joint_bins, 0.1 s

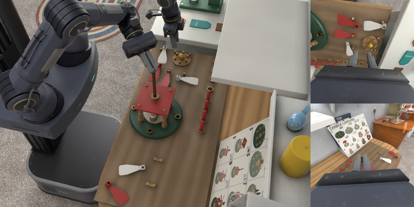R joints -41 51 18 97 -82 100 -44, 456 -3 290, 64 -65 -42, -72 -70 -1, 6. L joints 3 26 -5 105 -26 40 10, 474 281 156, 14 0 -99, 0 100 0, 28. Torso joints 452. Base. Camera 672 -711 1106, -17 56 -81, 97 25 -3

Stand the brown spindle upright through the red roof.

129 134 126 130 127 125 135 1 128 128 128 128 128 128 128 64 128 128 128 128
